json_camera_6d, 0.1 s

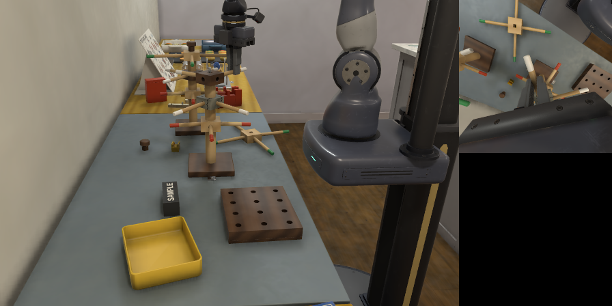R 13 -237 1153, 0 90 43, 76 28 -59, 9. Base. Camera 1323, 1 -91 -40
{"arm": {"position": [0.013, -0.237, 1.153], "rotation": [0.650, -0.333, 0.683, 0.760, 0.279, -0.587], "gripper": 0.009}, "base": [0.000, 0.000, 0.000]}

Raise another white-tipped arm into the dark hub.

{"arm": {"position": [0.008, -0.235, 1.149], "rotation": [0.650, -0.332, 0.684, 0.760, 0.280, -0.587], "gripper": 0.000}, "base": [0.000, 0.000, 0.000]}
